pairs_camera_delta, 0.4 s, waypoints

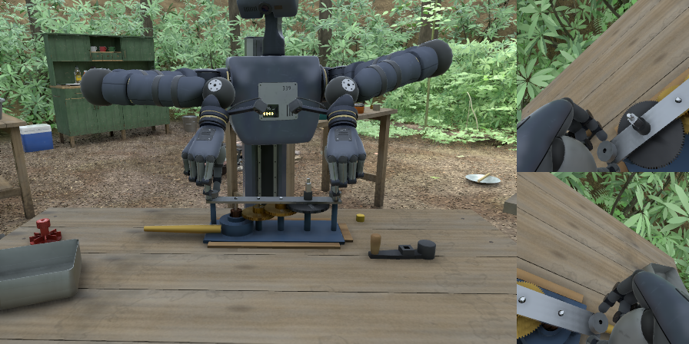R -97 40 827, 2 96 28, -26 27 -93, 18, tips 15 23 124, 15 71 125, 6 43 74, -10 41 66, -21 40 59. L 161 41 816, 2 96 28, 12 -28 95, 18, tips 15 -23 124, 15 -70 125, 6 -43 74, -10 -40 66, -22 -39 59. Base. Camera 360, -1 -96 -27

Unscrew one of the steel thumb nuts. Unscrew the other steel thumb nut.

R: position x=-1 y=+0 z=+0 rotation rx=+0.5 ry=+28.9 rz=+8.8 grip=-18 thumb thumb_x=+0 thumb_y=+10 thumb_z=+0 index index_x=+0 index_y=-10 index_z=+0 middle middle_x=+0 middle_y=+0 middle_z=+0 ring ring_x=+0 ring_y=+0 ring_z=+0 little little_x=+0 little_y=-1 little_z=+1 | L: position x=+0 y=+1 z=-1 rotation rx=+0.0 ry=+28.3 rz=+8.7 grip=-18 thumb thumb_x=+0 thumb_y=-7 thumb_z=+0 index index_x=+0 index_y=+8 index_z=+0 middle middle_x=+0 middle_y=+0 middle_z=+1 ring ring_x=+0 ring_y=+0 ring_z=+0 little little_x=+0 little_y=+0 little_z=+1 | base forward=+0 left=+0 turn_left=+0.0
